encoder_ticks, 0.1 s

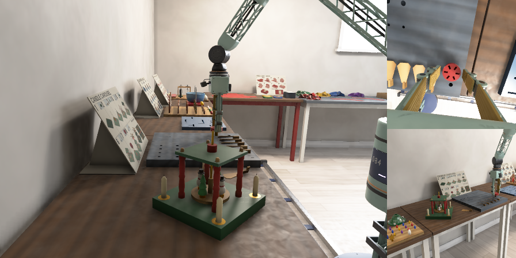R joints 26 45 100 0 35 -27, 746 -345 83, -1 0 -100, 3 -100 0, 76. Torso joints 148. Camera 917 1035 381, -4 -97 -22, -100 3 3
2341,2562,3188,2049,2447,1737,76,148

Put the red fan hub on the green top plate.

2341,2563,3189,2049,2441,1737,76,149
